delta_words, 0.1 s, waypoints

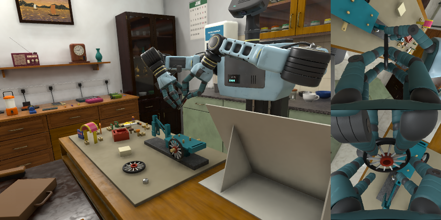R 51 176 886, 50 85 -16, -40 7 -91, 82, tips 18 -47 131, 19 51 131, -19 30 130, -19 -30 131. L 88 142 866, -52 82 25, -77 -57 28, 2, tips 19 9 131, 19 -9 131, -19 -8 131, -19 9 131. Base. Camera 404, -1 23 97, 100 6 0

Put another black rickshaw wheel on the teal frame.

R near 1 open 23t500486500i500514500m500522500r500478500 L up 1 tipaway 0 close 2t500485493i500523486m500523486r500478488 B500500500
